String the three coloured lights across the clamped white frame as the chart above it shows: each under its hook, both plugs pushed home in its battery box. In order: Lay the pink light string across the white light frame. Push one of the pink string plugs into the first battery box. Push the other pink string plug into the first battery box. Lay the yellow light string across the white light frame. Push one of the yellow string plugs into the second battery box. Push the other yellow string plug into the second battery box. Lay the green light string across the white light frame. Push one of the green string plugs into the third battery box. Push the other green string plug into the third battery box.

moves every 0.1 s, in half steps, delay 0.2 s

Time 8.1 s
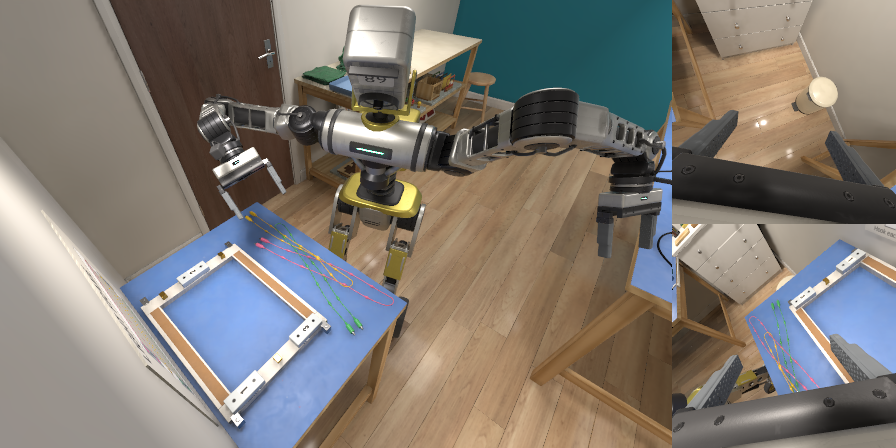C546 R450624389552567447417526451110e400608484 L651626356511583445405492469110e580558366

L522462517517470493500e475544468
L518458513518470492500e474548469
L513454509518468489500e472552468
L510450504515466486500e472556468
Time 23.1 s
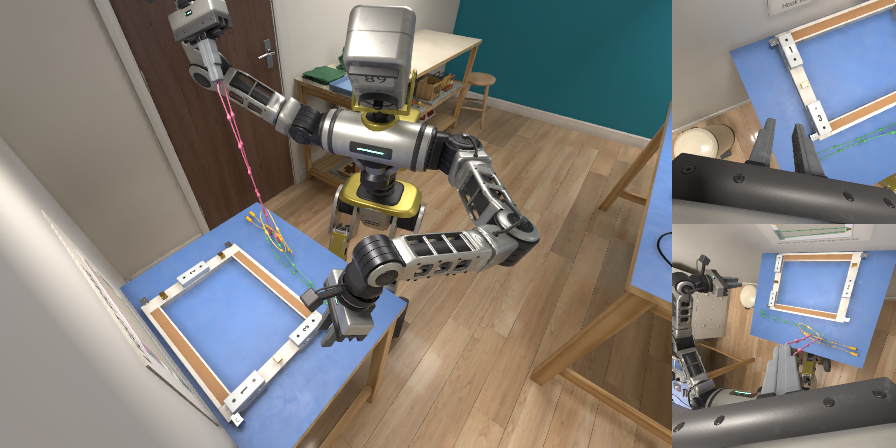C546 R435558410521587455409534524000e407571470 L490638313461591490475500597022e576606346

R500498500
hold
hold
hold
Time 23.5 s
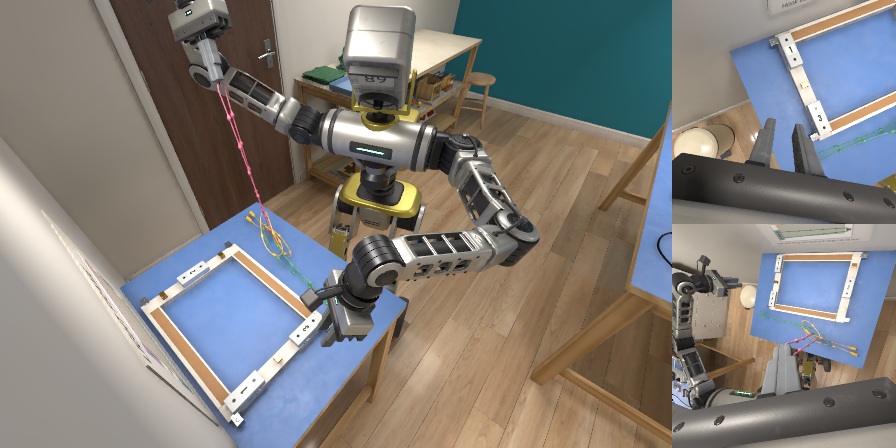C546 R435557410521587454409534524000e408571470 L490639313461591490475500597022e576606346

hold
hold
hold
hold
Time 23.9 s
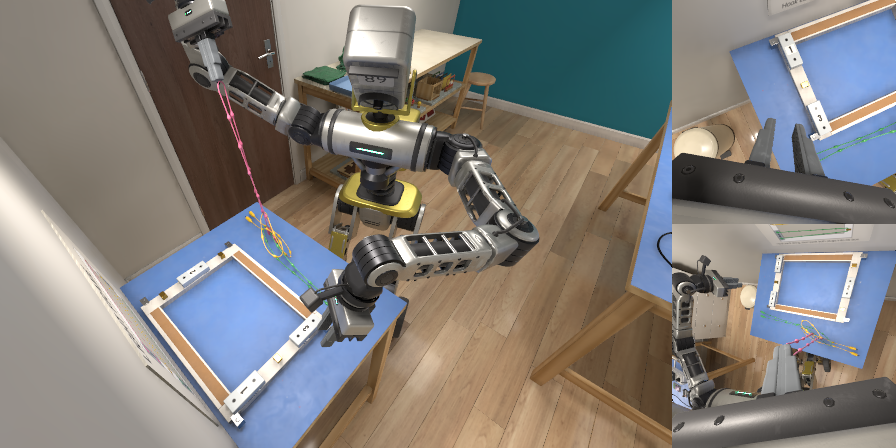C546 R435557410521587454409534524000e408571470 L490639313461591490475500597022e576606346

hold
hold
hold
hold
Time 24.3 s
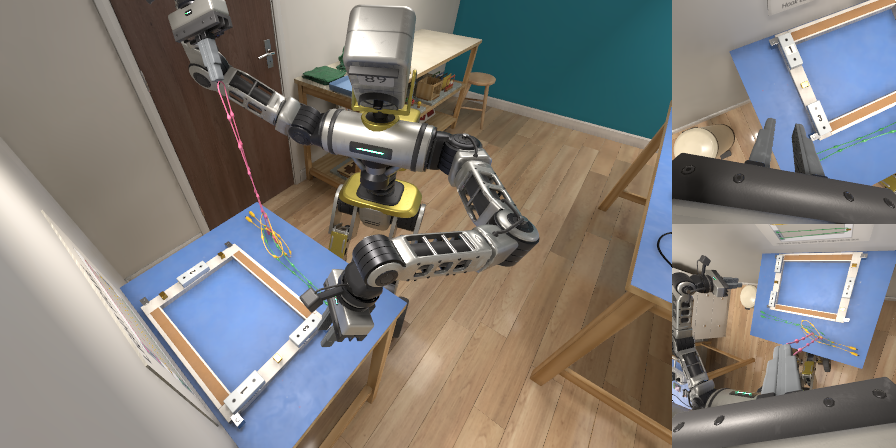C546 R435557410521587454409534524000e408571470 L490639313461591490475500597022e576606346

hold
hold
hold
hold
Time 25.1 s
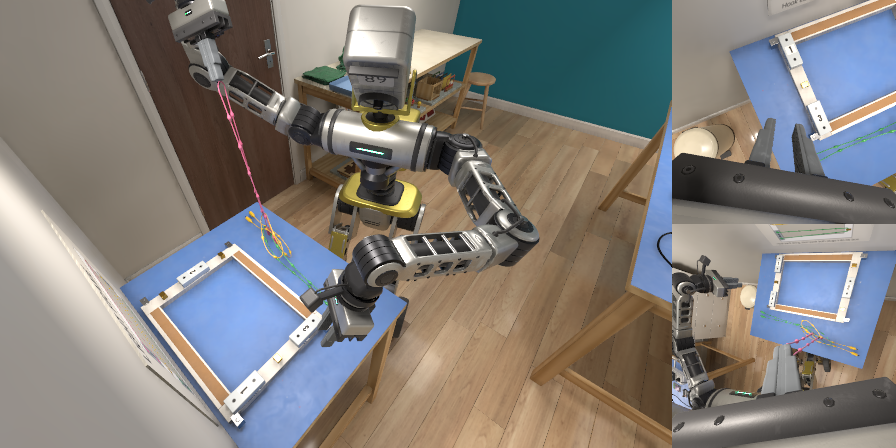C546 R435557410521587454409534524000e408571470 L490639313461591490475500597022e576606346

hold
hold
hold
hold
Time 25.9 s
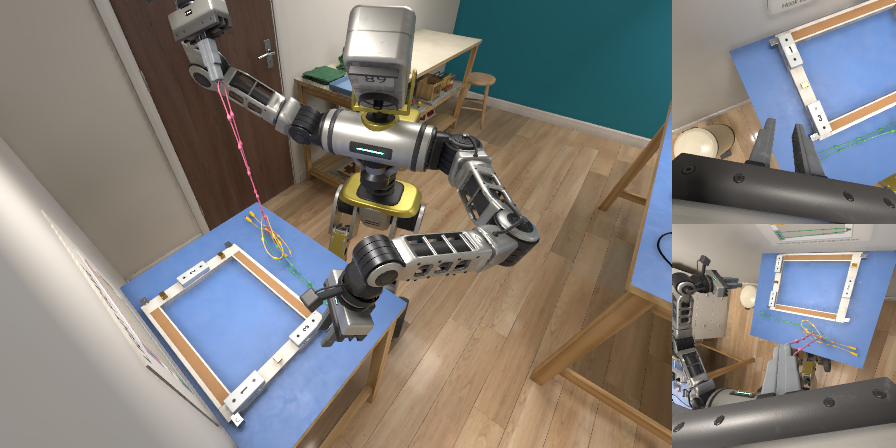C546 R435557410521587454409534524000e408571470 L490639313461591490475500597022e576606346

hold
hold
hold
hold
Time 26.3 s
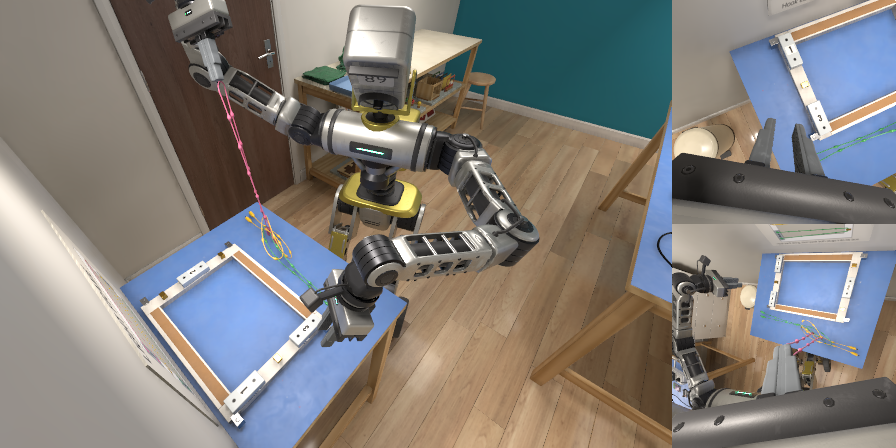C546 R435557410521587454409534524000e408571470 L490639313461591490475500597022e576606346

hold
hold
hold
hold
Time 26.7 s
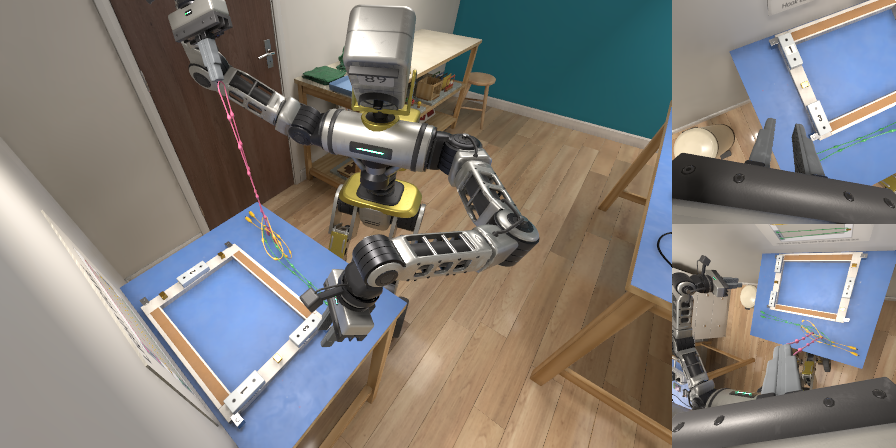C546 R435557410521587454409534524000e408571470 L490639313461591490475500597022e576606346

hold
hold
hold
hold
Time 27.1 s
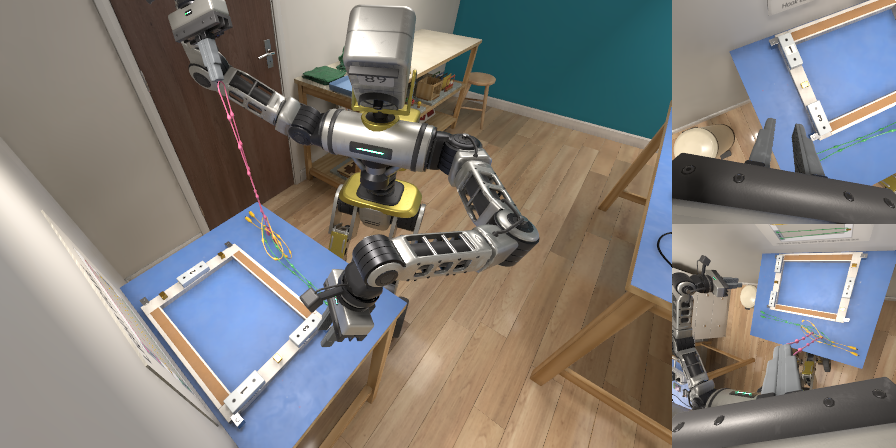C546 R435557410521587454409534524000e408571470 L490639313461591490475500597022e576606346

hold
hold
hold
hold
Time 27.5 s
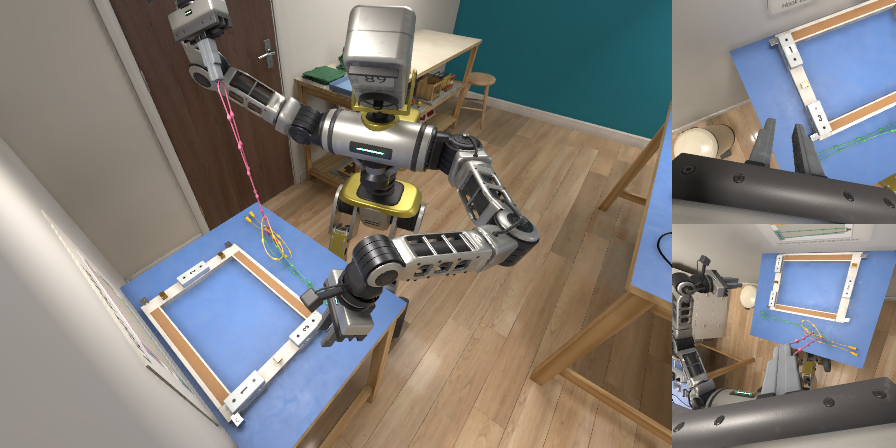C546 R435557410521587454409534524000e408571470 L490639313461591490475500597022e576606346

hold
hold
hold
hold
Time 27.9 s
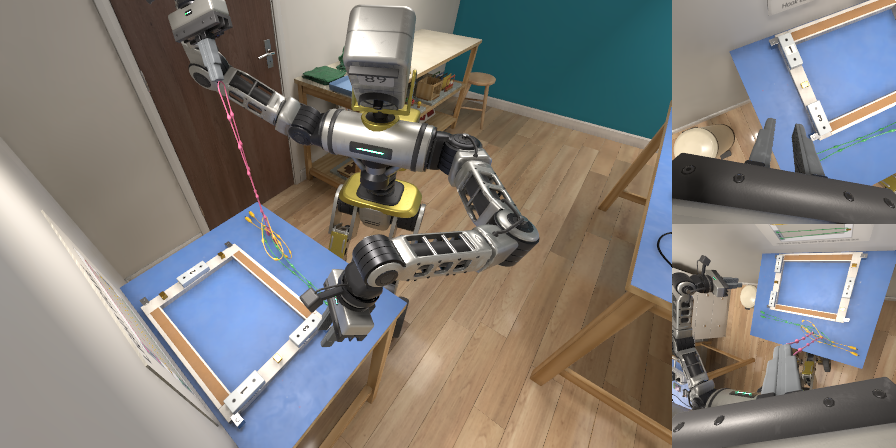C546 R435557410521587454409534524000e408571470 L490639313461591490475500597022e576606346

hold
hold
hold
hold
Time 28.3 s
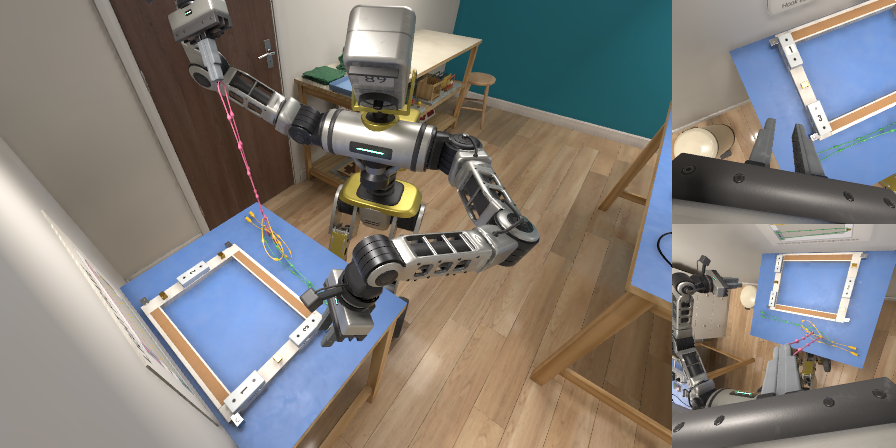C546 R435557410521587454409534524000e408571470 L490639313461591490475500597022e576606346

hold
hold
hold
hold
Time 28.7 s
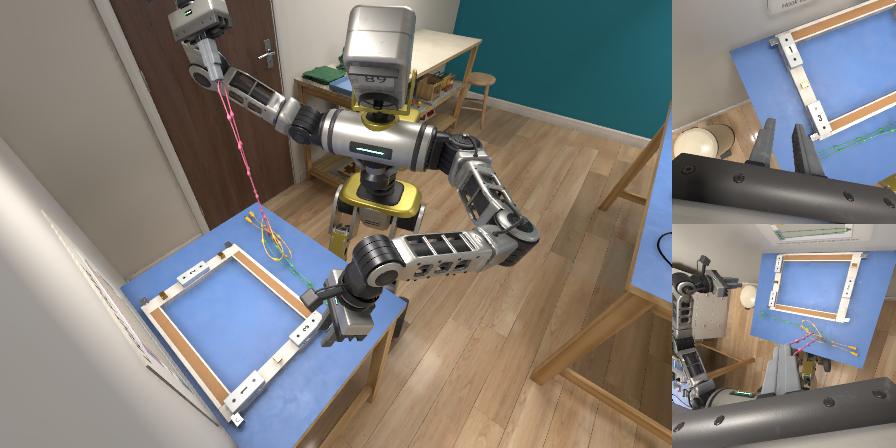C546 R435557410521587454409534524000e408571470 L490639313461591490475500597022e576606346

hold
hold
hold
hold
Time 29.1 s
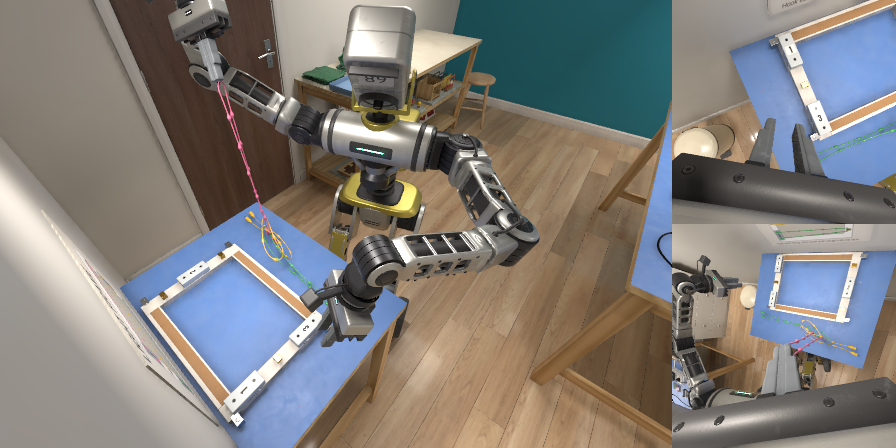C546 R435557410521587454409534524000e408571470 L490639313461591490475500597022e576606346

hold
hold
hold
hold
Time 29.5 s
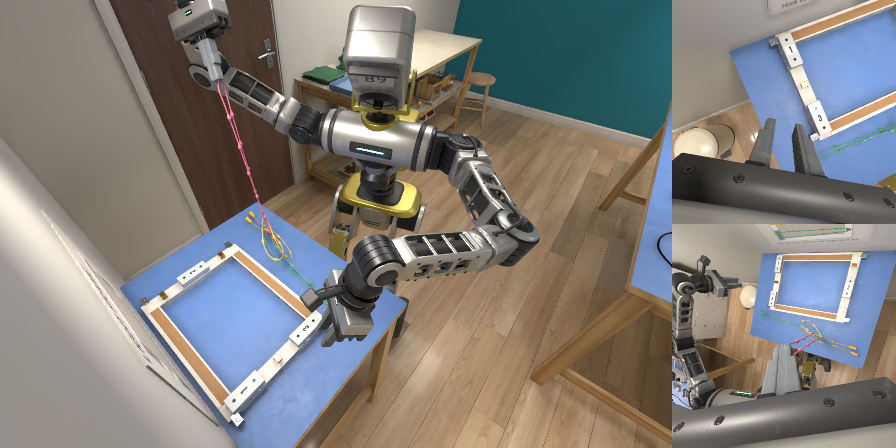C546 R435557410521587454409534524000e408571470 L490639313461591490475500597022e576606346

hold
hold
hold
hold
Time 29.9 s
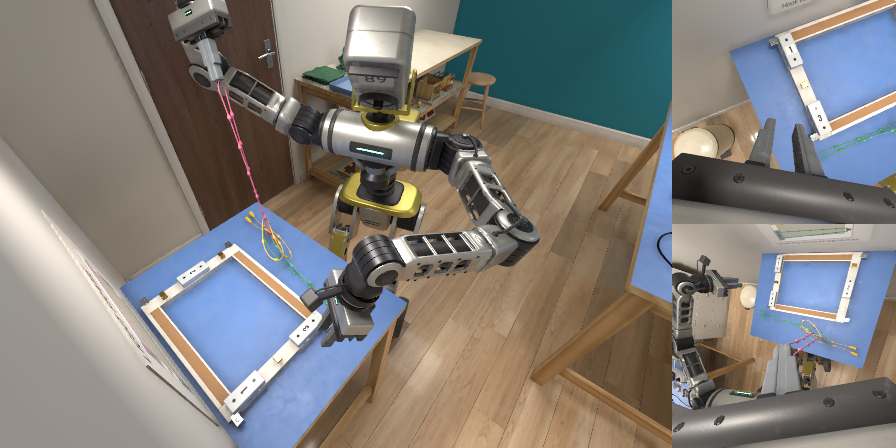C546 R435557410521587454409534524000e408571470 L490639313461591490475500597022e576606346

hold
hold
hold
hold
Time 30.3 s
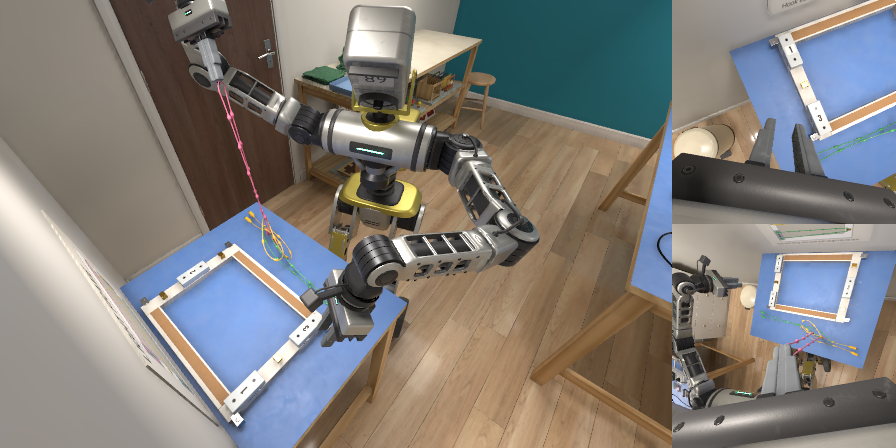C546 R435557410521587454409534524000e408571470 L490639313461591490475500597022e576606346

hold
hold
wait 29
R505500497
R514498491499498502500
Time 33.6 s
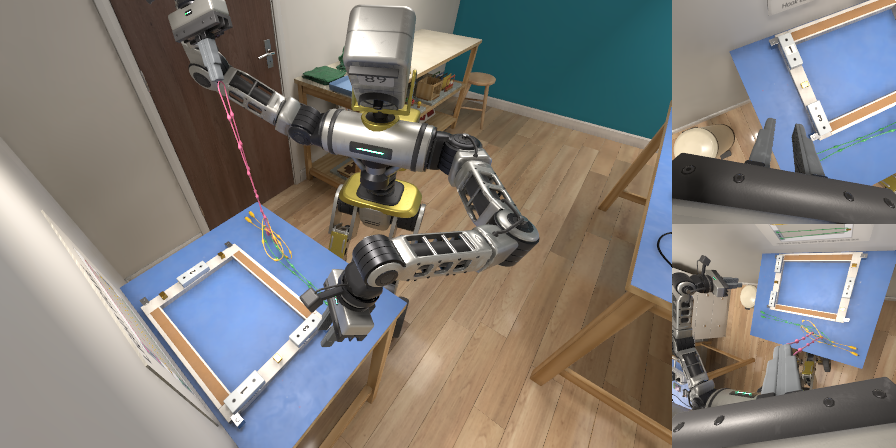C546 R435557410521587454409534524000e408571470 L490639313461591490475500597022e576606346

R521494482
R528492477500498503500
R534492474499498504500
R536492471
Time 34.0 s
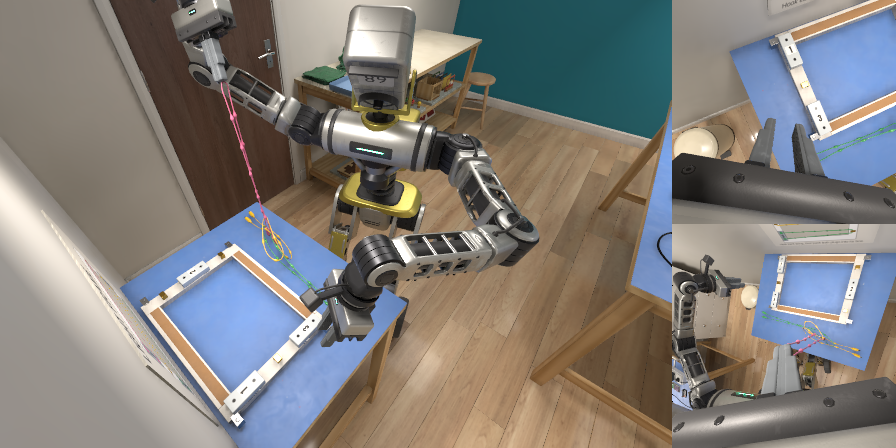C546 R438557407521586454409534523000e408570469 L490639313461591490475500597022e576606346

R536492471497498503500
R536492471499498504500
R536490471499498504500
R536490471497498503500
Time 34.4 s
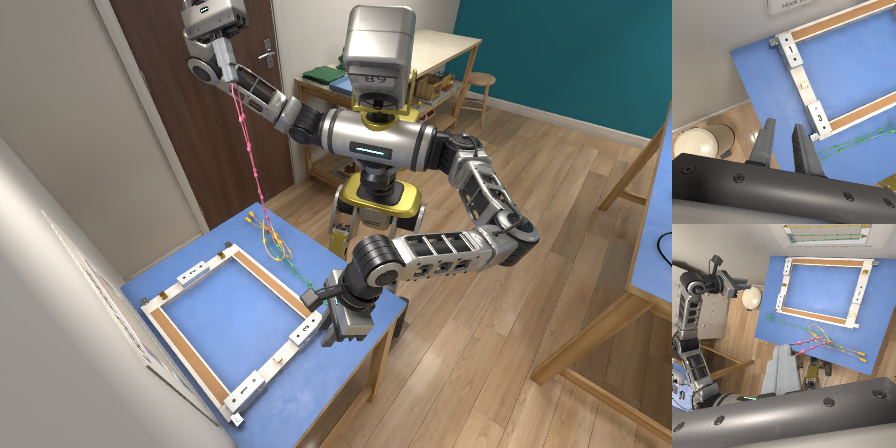C546 R446555401519587454407531521000e411565464 L490639313461591490475500597022e576606346

R536492471497498503500
R535492472499498504500
R536490471499498504500e526474483
R536490471497498503500
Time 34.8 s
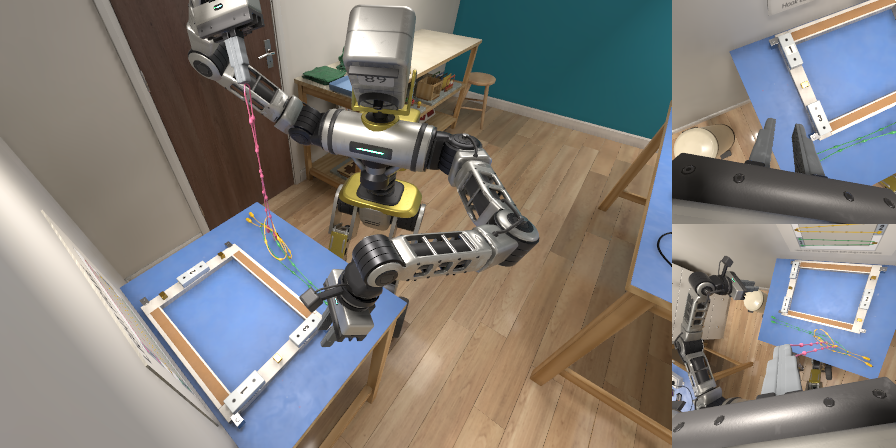C546 R454553395517587453406529519000e415560459 L490639313461591490475500597022e576606346

R537490473497498503500
R536492471499498504500
R536492471499498504500
R536492471497498503500
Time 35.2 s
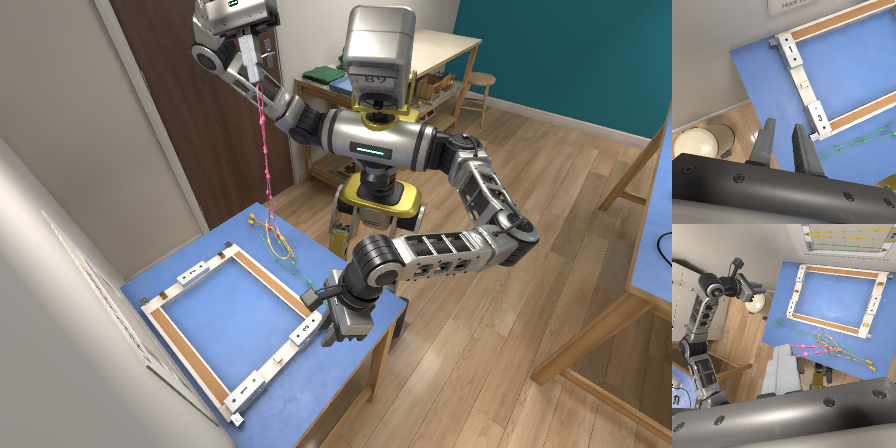C546 R461551389515587453405526518000e420555455 L490639313461591490475500597022e576607346

R536490471497498503500
R536490471499498504500
R536492471499498504500
R536492471499498504500
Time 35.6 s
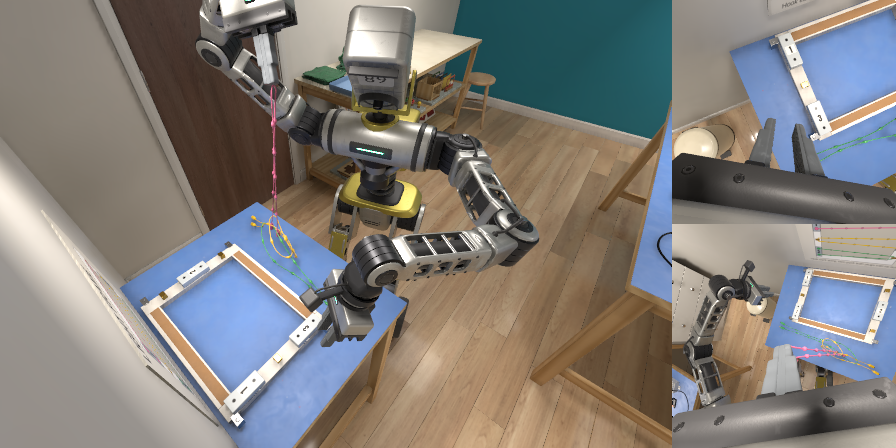C546 R469549382513587452404523516000e426551449 L490638313461591490475500597022e576607346

R536492471497498503500
R538492472497498503500
R536490471499498504500
R536490471499498504500
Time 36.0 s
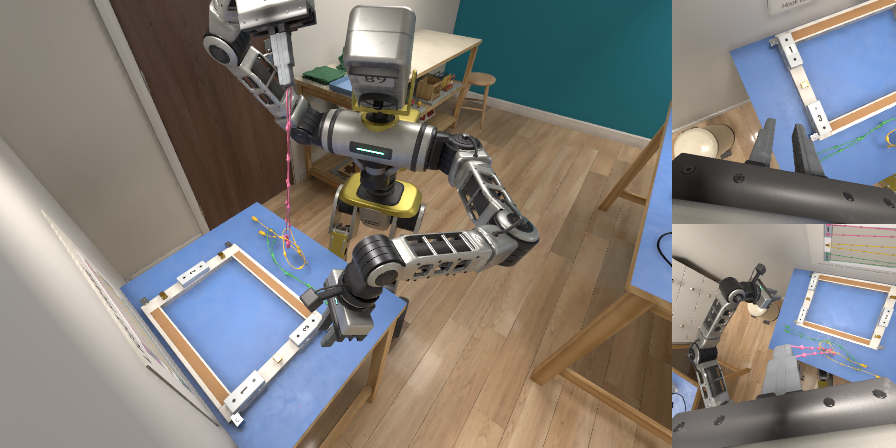C546 R477547376511587451403521515000e433547443 L490639313461591490475500597022e576607346

R535492472
R531492477497498503500
R523494483
R516496488
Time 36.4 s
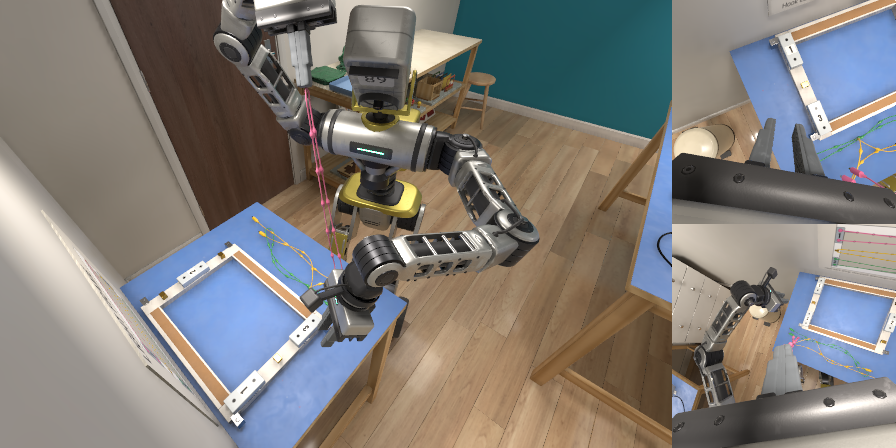C546 R485545370509587451403518513000e441545438 L490639313461591490475500597022e576607346

hold
hold
hold
hold
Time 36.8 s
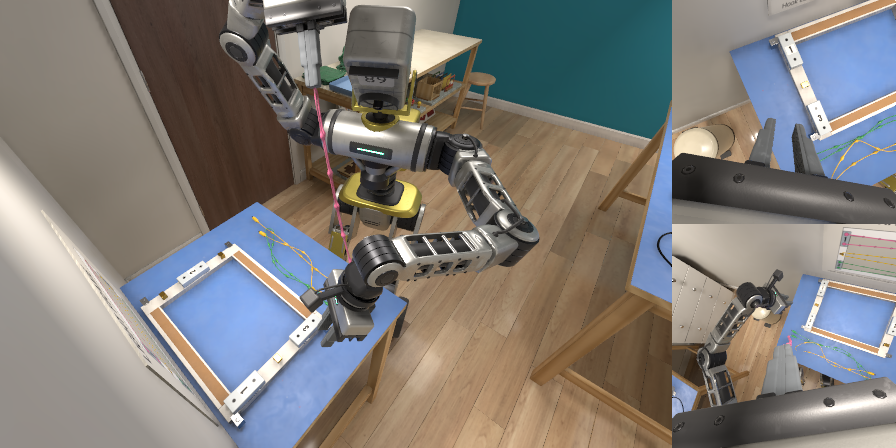C546 R488545368509586451402517513000e446544435 L490639313461591490475500597022e576607346

hold
hold
hold
hold
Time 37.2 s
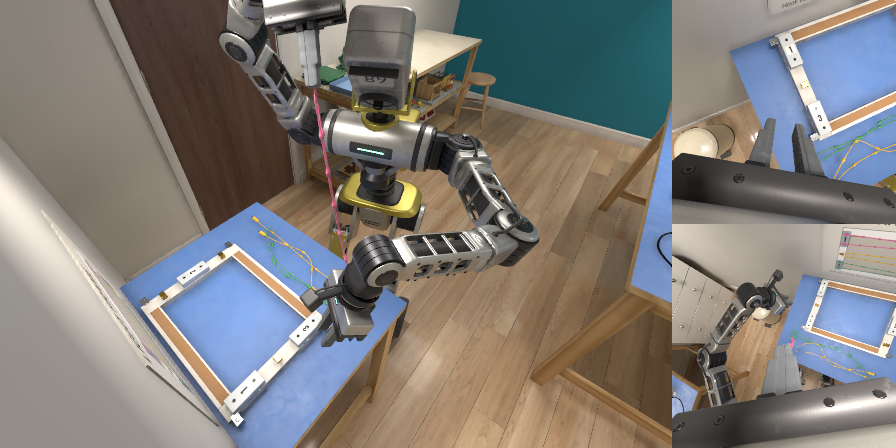C546 R488545368509586450402517513000e445544435 L490639313461591490475500597022e576607346

hold
hold
hold
hold
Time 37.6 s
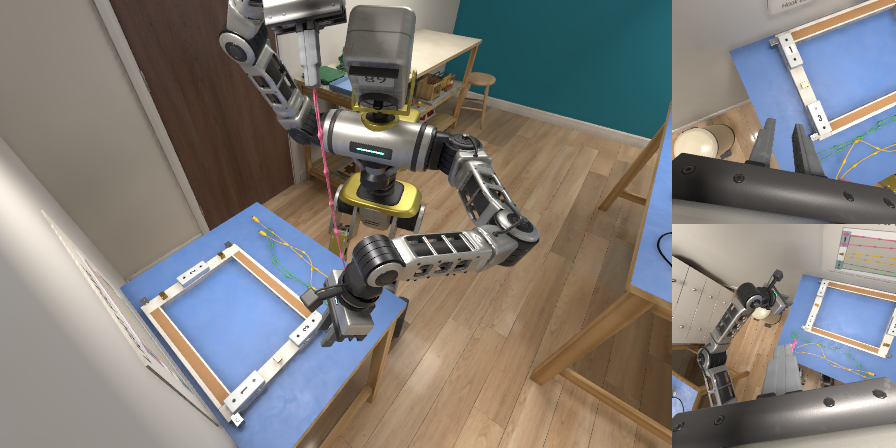C546 R488545368509586450402517513000e445544435 L490639313461591490475500597022e576607346

hold
hold
hold
hold
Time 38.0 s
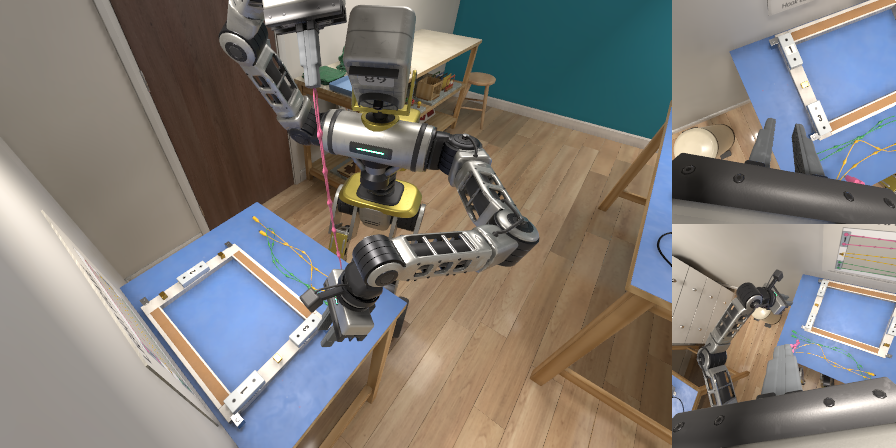C546 R487545368509586450402517513000e445544435 L490639313461591490475500597022e576607346

hold
hold
hold
hold
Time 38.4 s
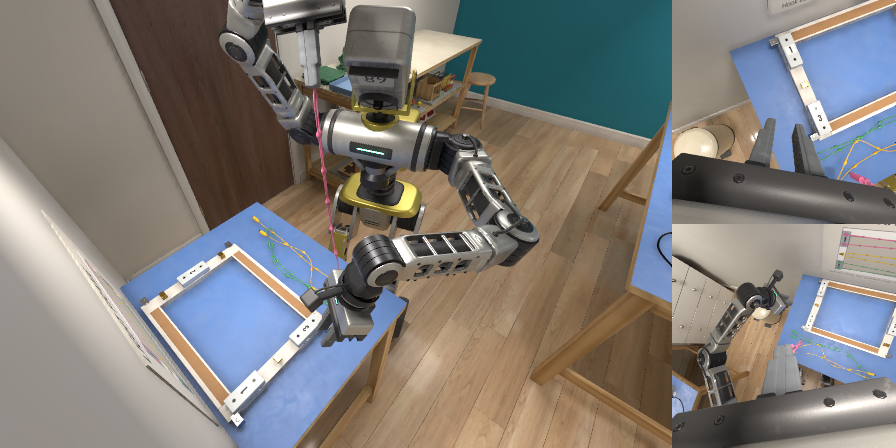C546 R487545368509586450402517513000e445544435 L490639313461591490475500597022e576607346

hold
hold
hold
hold
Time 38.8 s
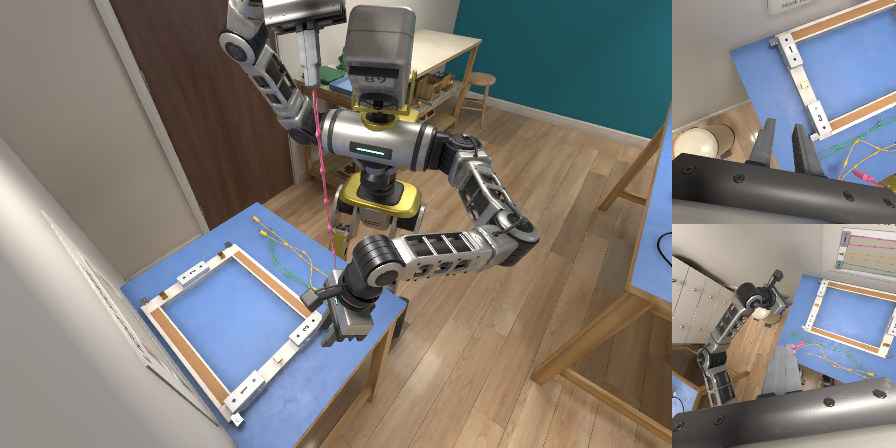C546 R487545368509586450402517513000e445544435 L490639313461591490475500597022e576607346

hold
hold
hold
hold
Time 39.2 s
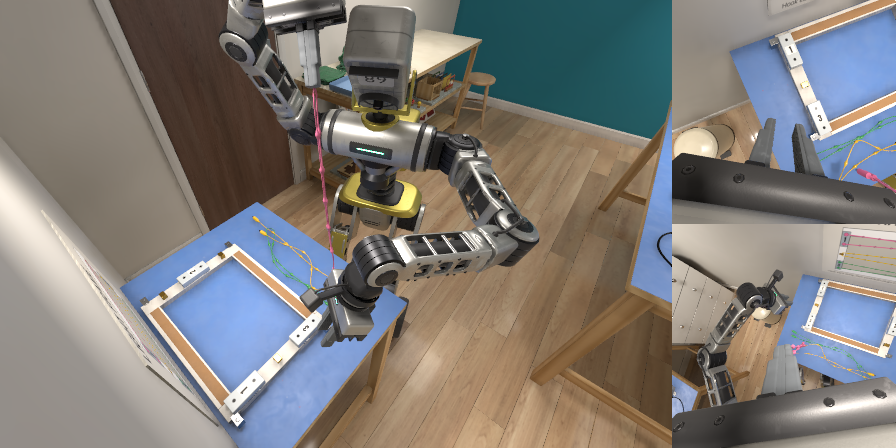C546 R487545368509586450402517513000e445544435 L490639313461591490475500597022e576607346

hold
hold
hold
hold
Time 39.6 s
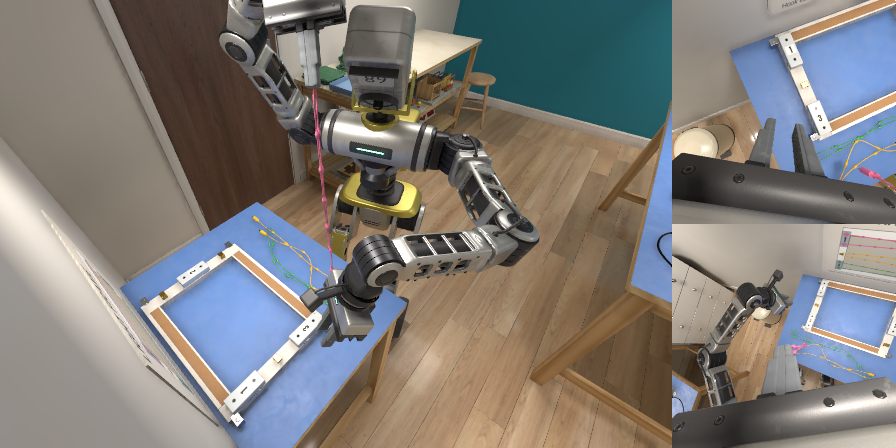C546 R487545368509586450402517513000e445544435 L490639313461591490475500597022e576607346

hold
hold
hold
hold
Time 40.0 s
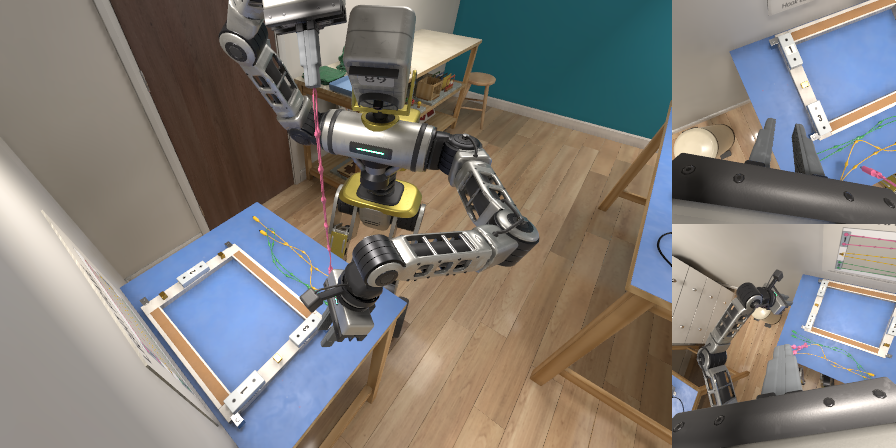C546 R487545368509586450402517513000e445544435 L490639313461591490475500597022e576607346

hold
hold
hold
hold
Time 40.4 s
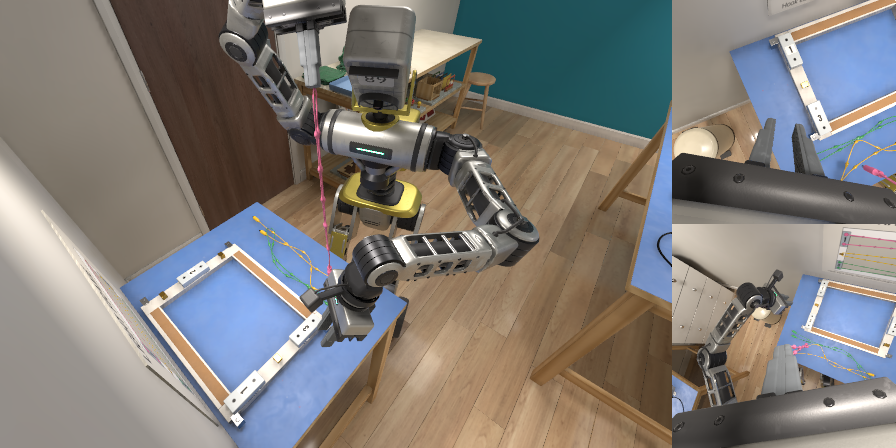C546 R487545368509586450402517513000e445544435 L490639313461591490475500597022e576607346

hold
hold
hold
hold
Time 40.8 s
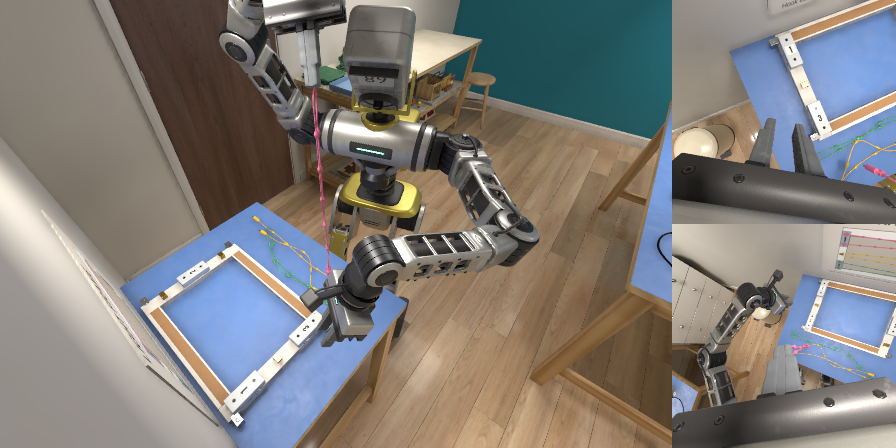C546 R487545368509586450402517513000e445544435 L490639313461591490475500597022e576607346

hold
hold
hold
hold
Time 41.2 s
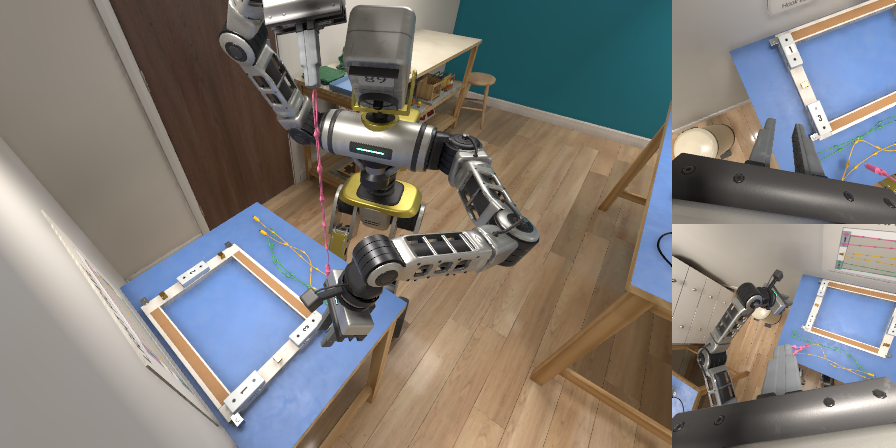C546 R487545368509586450402517513000e445544435 L490639313461591490475500597022e576607346

hold
hold
hold
hold
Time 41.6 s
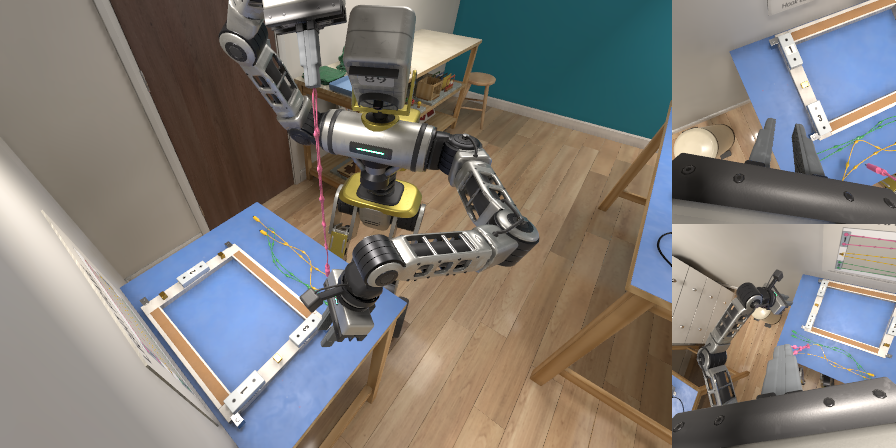C546 R487545368509586450402517513000e445544435 L490639313461591490475500597022e576607346

hold
hold
hold
hold
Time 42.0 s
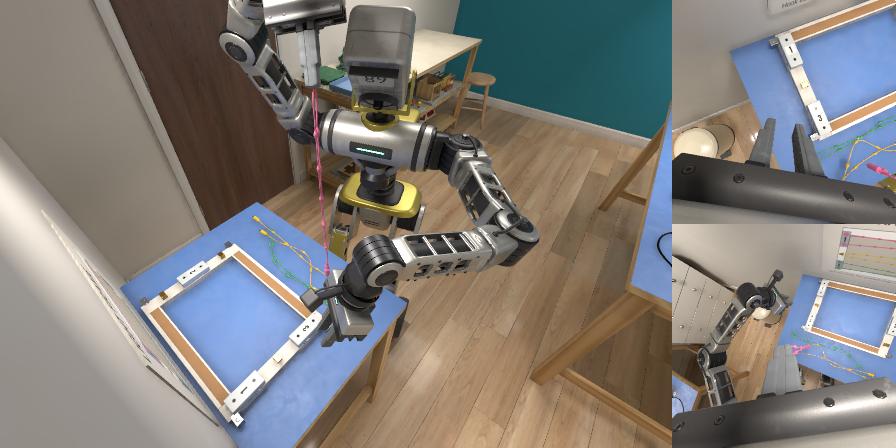C546 R487545368509586450402517513000e445544435 L490639313461591490475500597022e576607346

hold
hold
hold
hold
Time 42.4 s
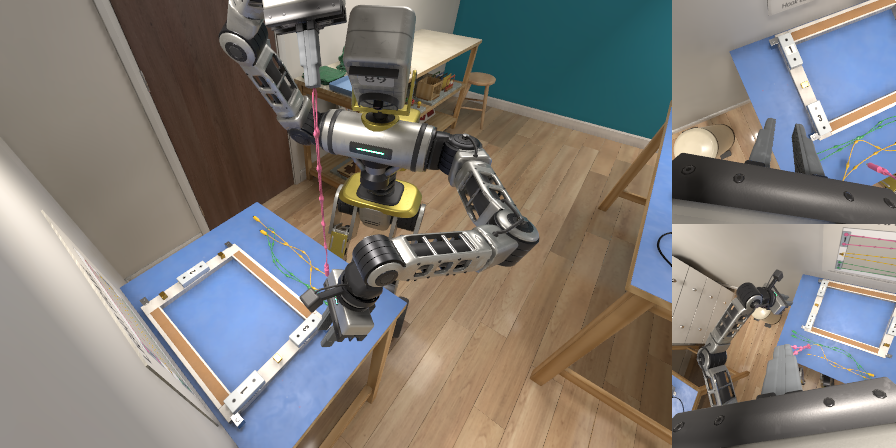C546 R487545368509586450402517513000e445544435 L490639313461591490475500597022e576607346

hold
hold
hold
hold
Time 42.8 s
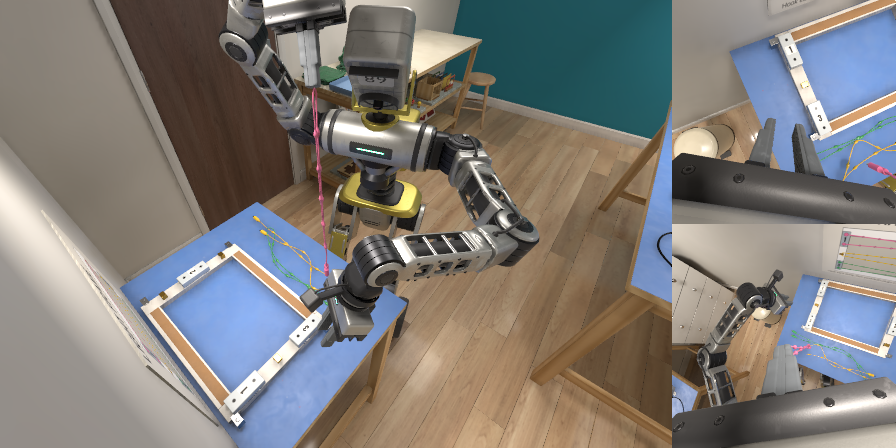C546 R487545368509586450402517513000e445544435 L490639313461591490475500597022e576607346

hold
hold
hold
hold
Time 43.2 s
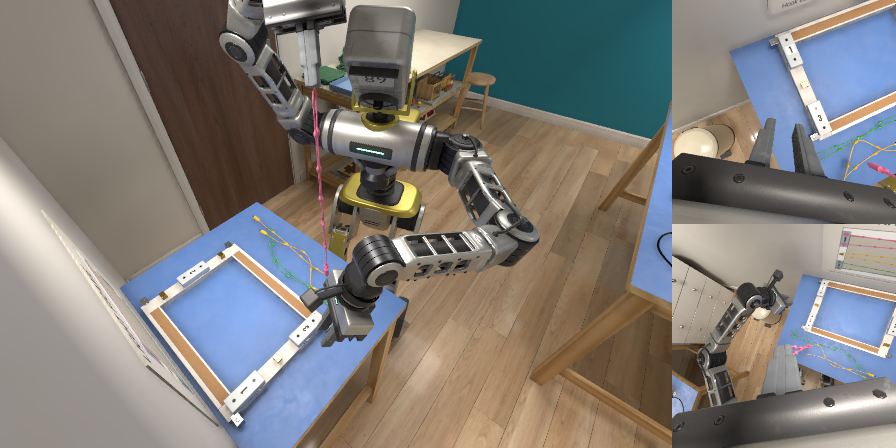C546 R487545368509586450402517513000e445544435 L490639313461591490475500597022e576607346

hold
hold
hold
hold
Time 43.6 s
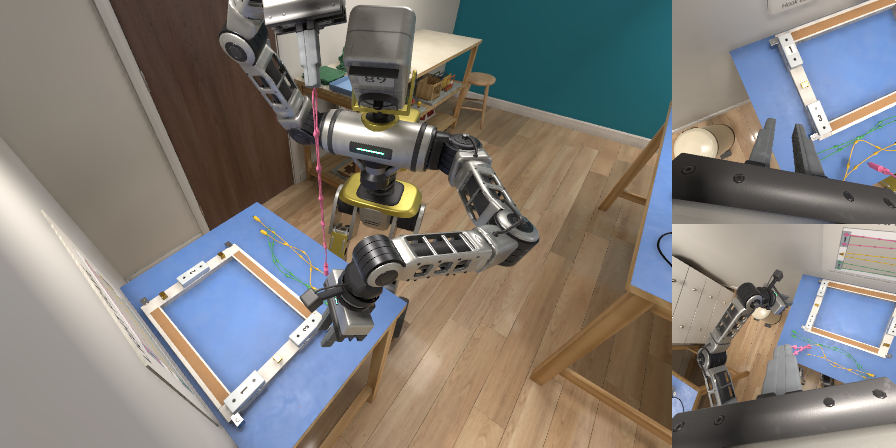C546 R487545368509586450402517513000e445544435 L490639313461591490475500597022e576607346

hold
hold
hold
hold
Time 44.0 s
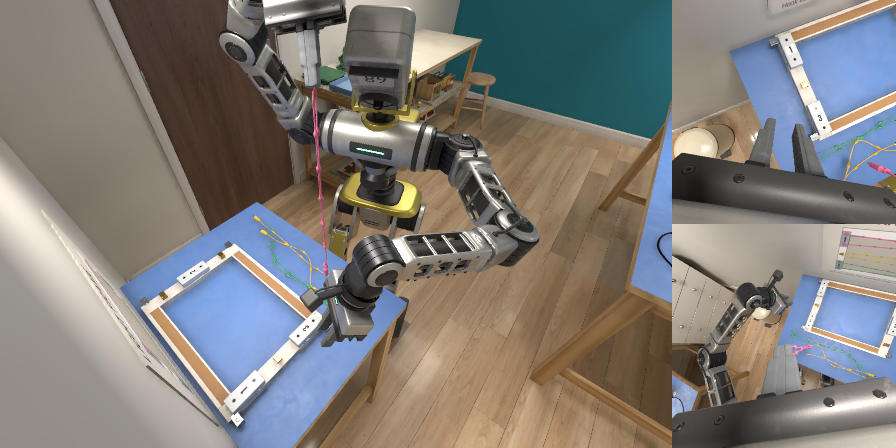C546 R487545368509586450402517513000e445544435 L490639313461591490475500597022e576607346

hold
hold
hold
hold
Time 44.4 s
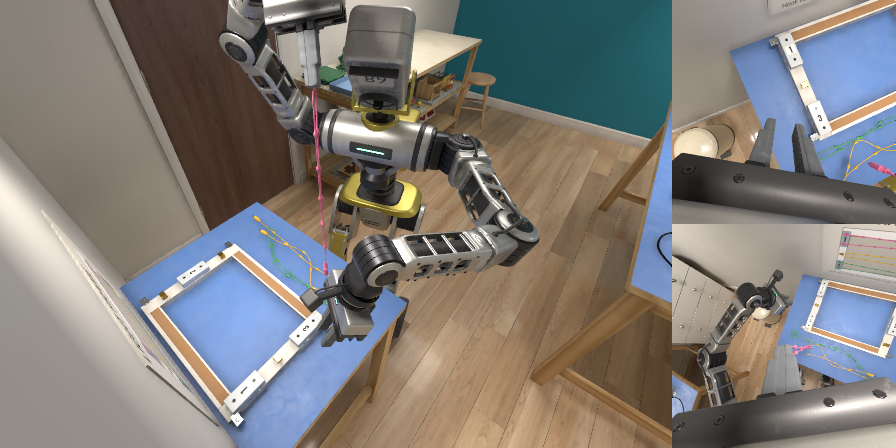C546 R487545368509586450402517513000e445544435 L490639313461591490475500597022e576607346

hold
hold
hold
hold
